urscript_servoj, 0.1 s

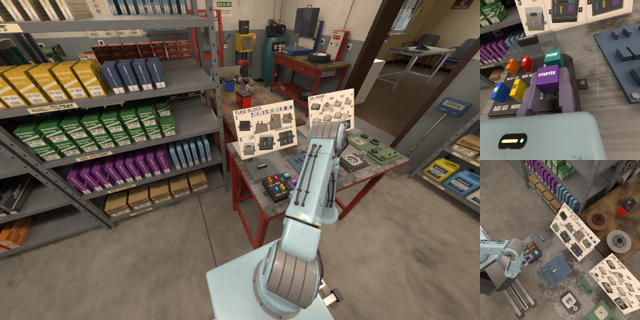R joints 45 61 -24 137 65 141 -56, 380 -295 948, 99 0 -11, 0 -100 0, 27. Torso joints 590. Base. Camera 16 154 1582, 67 -27 -69, -38 -93 0
servoj([0.7889, 1.0572, -0.4181, 2.3858, 1.1328, 2.4550, -0.9854])
rq_move(160)
set_torso([0.590])
set_base([0.000, 0.000, 0.0000])

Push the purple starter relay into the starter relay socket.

servoj([0.8007, 1.0884, -0.3987, 2.3697, 1.1374, 2.4560, -1.0044])
rq_move(255)
set_base([0.000, 0.000, 0.0001])
